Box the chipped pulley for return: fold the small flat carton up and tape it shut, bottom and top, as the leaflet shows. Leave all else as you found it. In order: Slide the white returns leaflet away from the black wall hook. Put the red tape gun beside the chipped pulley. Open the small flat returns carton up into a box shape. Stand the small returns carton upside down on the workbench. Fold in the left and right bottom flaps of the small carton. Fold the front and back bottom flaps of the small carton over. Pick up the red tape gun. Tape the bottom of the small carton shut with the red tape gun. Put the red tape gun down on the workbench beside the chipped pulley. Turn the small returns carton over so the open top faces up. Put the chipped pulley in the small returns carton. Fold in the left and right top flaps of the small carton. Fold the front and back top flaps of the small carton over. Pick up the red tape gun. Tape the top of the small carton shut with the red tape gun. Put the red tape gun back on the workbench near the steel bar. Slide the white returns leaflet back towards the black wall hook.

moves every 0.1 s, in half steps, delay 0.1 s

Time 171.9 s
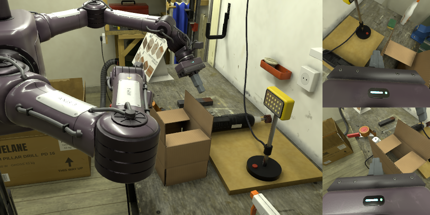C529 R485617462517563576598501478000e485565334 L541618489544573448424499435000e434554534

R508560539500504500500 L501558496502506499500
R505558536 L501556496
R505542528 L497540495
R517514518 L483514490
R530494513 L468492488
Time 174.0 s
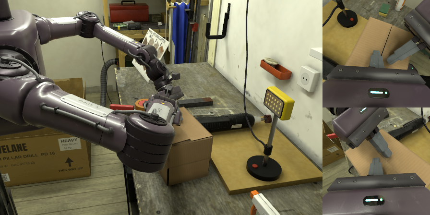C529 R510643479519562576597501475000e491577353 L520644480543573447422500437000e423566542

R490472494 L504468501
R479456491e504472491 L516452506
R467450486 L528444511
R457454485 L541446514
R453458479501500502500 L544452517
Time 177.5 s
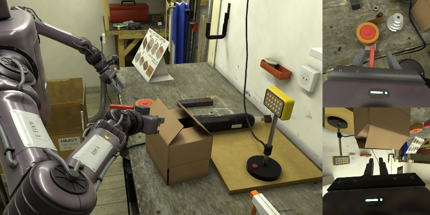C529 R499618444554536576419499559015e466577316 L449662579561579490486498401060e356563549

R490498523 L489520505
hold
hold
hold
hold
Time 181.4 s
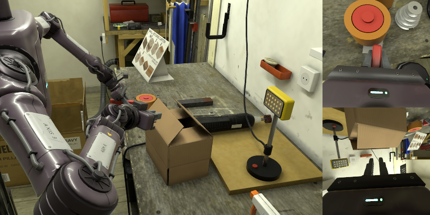C529 R497618448554537576419499559015e469579318 L463679577560579492489498401022e377570553

L521400478491486496500
L525420479476470494500
L523438484461454494500
L518448483455448495500
L518448483453450496500
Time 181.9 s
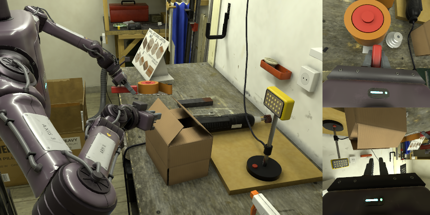C529 R497618448554537576419498559015e469579318 L469658573564577492517476405022e365563552

L516448481453450496500
L516446481453450496500
L516446481453450496500
L518448481451450496500
L516450481451452496500
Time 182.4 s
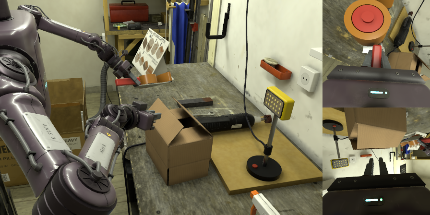C529 R497618448554537576419498559015e469579318 L474643568570571490558436449022e360562551

L516448483451452496500
L516448483450452499500
L518448483450454499500
L516450481450456497500
L516448481450456497500
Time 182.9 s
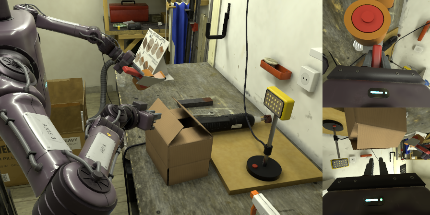C529 R497618448554537576419498559015e469579318 L478632564574566489567426507022e358561550

L516448481448456499500
L516448481448456499500
L514450482446456500500
L516450481446458498500
L516448483446458498500
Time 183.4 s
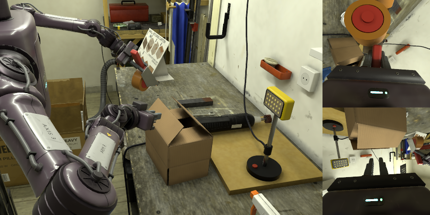C529 R497618448554537576419498559015e469579318 L484618560579560488548451573022e356560549

L516450481444460500500
L516448481444460500500
L516450481442462501500
L516450481442462501500
L514450482442462501500
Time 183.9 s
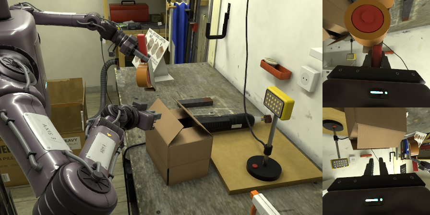C529 R497618448554537576419498559015e469579318 L488606556583554487518495598022e356560549

L514448482440464499500
L514448482440464499500
L516450481440466501500
L516450481440468501500
L512458484449474501500
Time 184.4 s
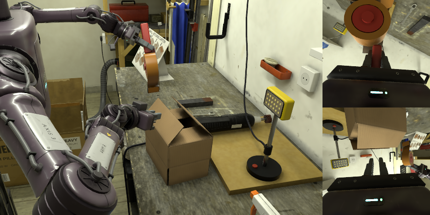C529 R497618448554537576419498559015e469579318 L493593552587548487486549586022e356560549

L507468488461480500500
L502482491477488500500
hold
hold
hold
hold
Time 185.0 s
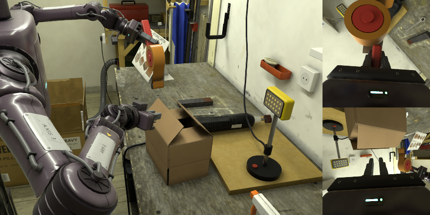C529 R497618448554537576419498559015e469579318 L494588550588545487475568570022e357560550

L499496496498500499500
L497494495
hold
L497494495
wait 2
R503498518503506497500
R507498542505512495500
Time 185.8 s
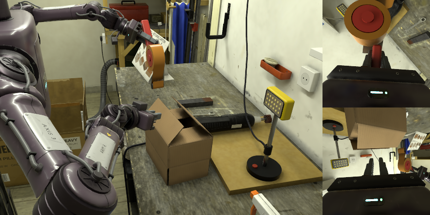C529 R497618448554537576419498559015e469579318 L494588550588545487476568569022e357560550

R512500569506518492500
R517498589508524492500e550590636
R515498597510526491500e543584662
R517498597510526489500
R532498589510526489500
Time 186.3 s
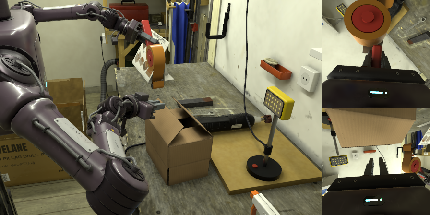C529 R502618471571526566432499573015e481602356 L495588550588545487475568569022e357560550

R548498580510526489500
R567498567508520492500e497512592
R576506552507512494500e498502554
R563534533e491508529
R536564518e482518519
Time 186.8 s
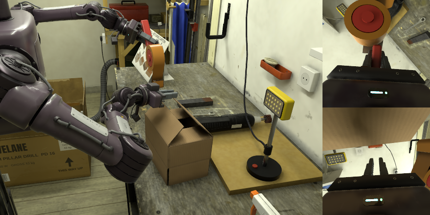C529 R518619491583517554446498584015e479607379 L494588550588545487476568569022e357560550

R510572506e481522513
R496568499e480520511
R493560498e484518508
R497562495e484516508
R497550497e486514510
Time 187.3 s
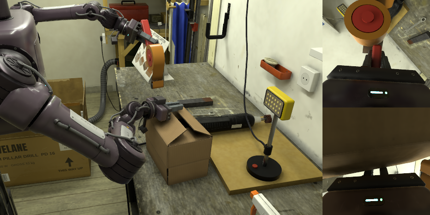C529 R521635493583516554446497584015e476611381 L494588550588545487476568569022e357560550

R497544495
R497528495
hold
hold
hold
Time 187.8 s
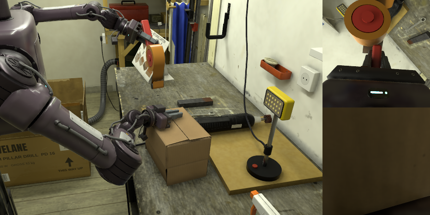C529 R520642494583516554446498584015e474613382 L494588550588545487476568569022e357560550

L506496476
L514496453
L522494428498500501500
L529494414
L531494405
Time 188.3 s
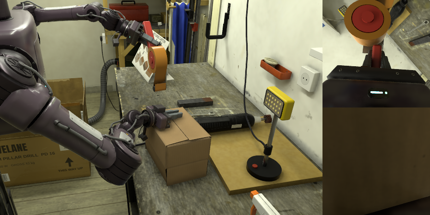C529 R520642494583516554445499584015e474613382 L497588541588545487475568569022e360560551

L530496403498498499500
L530494403
L532494403
L533496405500502500500e581492510
L531500405502500501500
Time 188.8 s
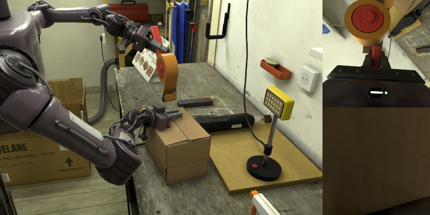C529 R520642494583516554446499584015e474613382 L507587516589545489474568569022e376559554

L531498405
L531500405501502502500
L531500405502502501500e601488482
L533500405504500501500e604484471
L533500405504500501500e608486463
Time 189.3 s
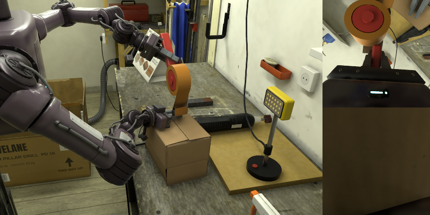C529 R520643494583516554446499584015e474613382 L517589488588547490473565571022e408556550

L531500405502500501500e602502455
L529502406502500501500e597530445
L531504405504502501500e595548438
Re498500501 L530518409511502503500e592558424
L526534419519500508500e583564414
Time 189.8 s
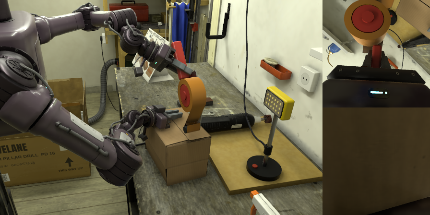C529 R520643494583516554446498584015e474614382 L526590465587549493472561575022e430560538

L520550433523500510500e565560417
L513562447528500511500e548560417
L511564456530500511500e539552419
L510564458530502511500e529546422
L508550467525502508500e517538438
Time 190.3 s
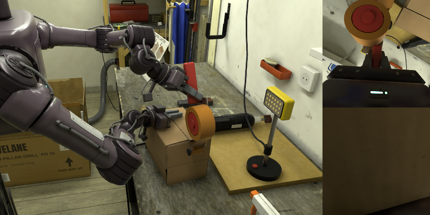C529 R520642494583516554446498584015e474613382 L532605448582557507467537587022e448576514

L502534477516500506500e507532455
L497514488507500502500e501516479
L495502497
L496496501500502500500
hold
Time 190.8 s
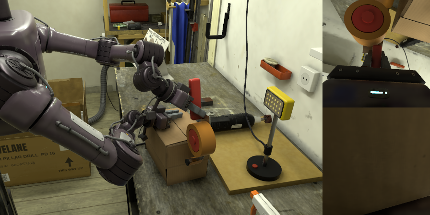C529 R520642493583516554446498584015e473613382 L534613443579560515466523591022e450583503

hold
hold
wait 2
L496496501
hold
hold
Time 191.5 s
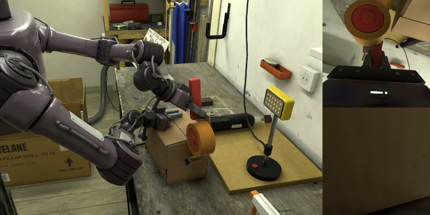C529 R520642493583516554446498584015e474613382 L534613443579560514466522591022e450583503

L496498499
hold
L492496510500498500500
L489492528500494500500e487526507
L487494537498492501500e482536511
L486498533e484526517
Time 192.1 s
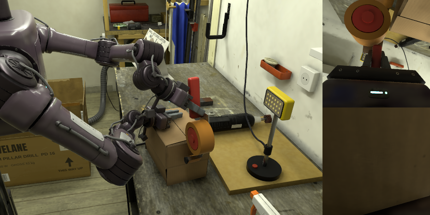C529 R520642493583516554446498584015e474613382 L533613446578560516465522591022e449586504

L489494520e488516516
L494490508e493512506
L495490503502500499500e498508499
hold
L497496503
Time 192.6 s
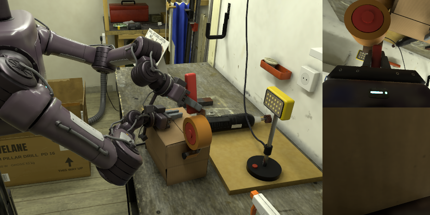C529 R520642493583516554446498584015e474613382 L531612451578560516463524590022e446591506

hold
hold
L495496505
L494496508e495508497
Le497508497
hold
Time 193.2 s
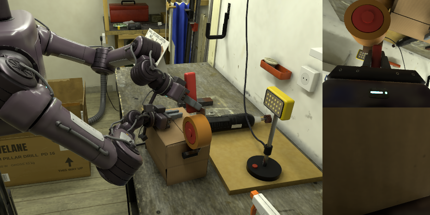C529 R520642493583516554446498584015e473613382 L531612451578560516463525590022e445593506

hold
hold
hold
L497490505
L496480507e500512484
L494470508502500499500e495526472
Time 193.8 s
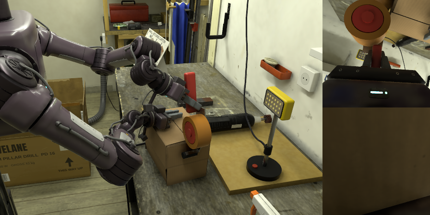C529 R520642493583516554446498584015e473613382 L531610451579560516463525590022e445594505

L493462506499500498500e493532465
L494454508497500497500e486542454
L491454513495500497500e481546458
L485462522490500494500e474532488
L482472534486498493500e475520523
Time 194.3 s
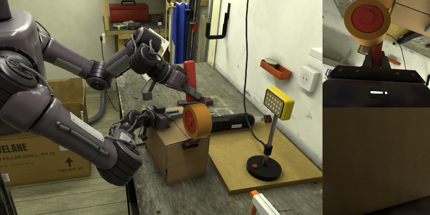C529 R521643493583516554446498584015e474613382 L530602453579560514464528589022e441605495

L478488541484498494500e471518547
L477498545486500493500e461516562
L478502549490500494500e456516561
R497504497 L478506549491500496500e456514553
R497492497 L478508549491500498500e459512548
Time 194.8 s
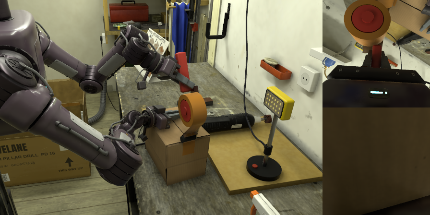C529 R520643493583516554446498584015e473613382 L525599466583555505466544583022e428612508

R492480494 L480508542491500496500e457504550
R458476482497498505500 L488506526
R418484472494494510500
R403494461494494510500e494506479
R409502460496498507500e490510494
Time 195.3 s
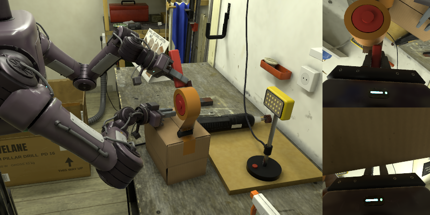C529 R511639491581521555444498583015e474613378 L522600474585553502467550580022e422613515

R435516474e486514504
R466526488 L498504499
R486520495 L497506503498500501500
R495510497 L492506510498500501500
L486508526496500499500
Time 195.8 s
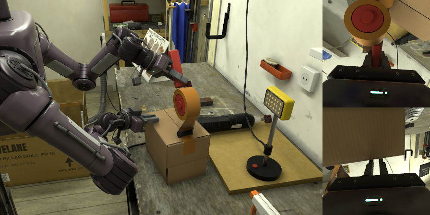C529 R497643485579525556443498582015e471616378 L522600474585553501467551580022e420614516

L480510549491500496500
L471514570488500495500
L464516584486500495500e408494557
L461516589486500495500
L463518588488500495500
